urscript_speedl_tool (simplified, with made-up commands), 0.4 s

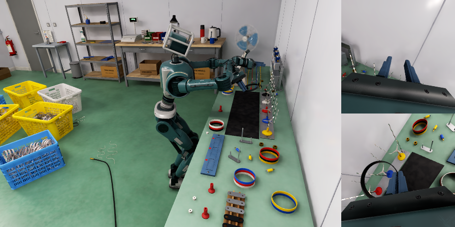R 477 618 1450, 47 72 -51, -86 24 -45, 4. L 678 522 1695, 99 14 -7, -7 0 -100, 35. Base. Camera 887, -3 47 88, 100 6 0

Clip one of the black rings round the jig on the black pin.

right: speedl(in_tool([0.000, 0.000, 0.000, 0.00, 0.00, 0.00]), a=5)
right: rq_move(255)
left: speedl(in_tool([0.000, 0.000, 0.000, 0.00, 0.00, 0.00]), a=5)
left: rq_move(174)
set_base([0.049, 0.180, 0.000])
